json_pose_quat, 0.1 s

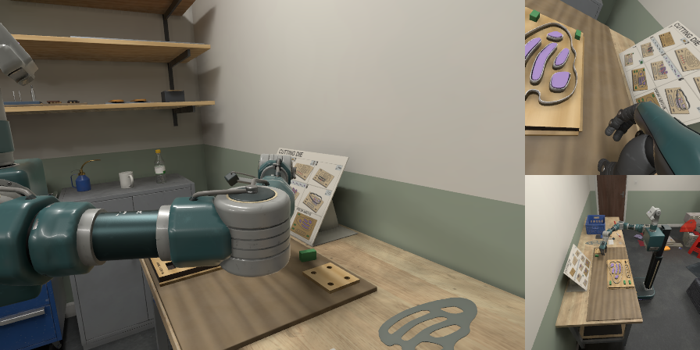R 587 55 95, -6 3 -100, 50 87 -1, 33, tips 15 23 125, 24 71 125, 6 71 125, -10 40 66, -22 39 60. Base. Camera 205 -665 416, 46 87 -19, 88 -47 -5
{"arm": {"position": [0.587, 0.055, 0.095], "rotation": [0.033, -0.257, -0.966, -0.005], "gripper": 0.033, "thumb": [0.015, 0.023, 0.125], "index": [0.024, 0.071, 0.125], "middle": [0.006, 0.071, 0.125], "ring": [-0.010, 0.040, 0.066], "little": [-0.022, 0.039, 0.060]}, "base": [0.000, 0.000, 0.000]}

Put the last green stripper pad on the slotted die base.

{"arm": {"position": [0.647, 0.029, 0.093], "rotation": [0.013, -0.163, -0.987, -0.001], "gripper": 0.032, "ring": [-0.010, 0.040, 0.065], "little": [-0.021, 0.039, 0.059]}}
